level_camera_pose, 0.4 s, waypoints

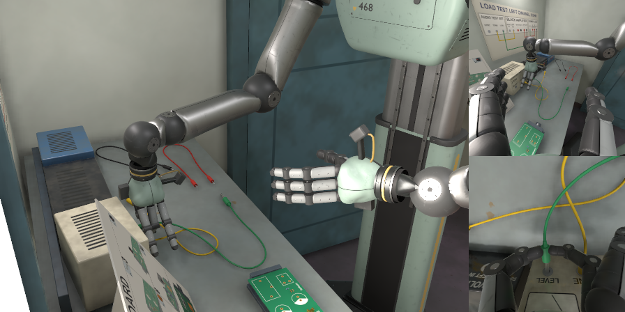R -205 650 910, -5 100 5, 53 7 -85, 6, tips 0 -15 128, 23 103 129, 0 9 131, -23 102 130. L 126 409 752, -77 17 62, 63 0 78, 126, tips 0 76 145, 23 -74 147, 0 -74 147, -23 -74 147. Base. Camera 691, 0 45 89, 100 0 0
R449662477495600505553507415006t500500500i500500500m500500500r500500500 L532602438423517562563500578126t500500500i500500500m500500500r500500500 B500500500

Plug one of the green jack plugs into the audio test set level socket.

R447662476498600500553501415000t500516489m500475481
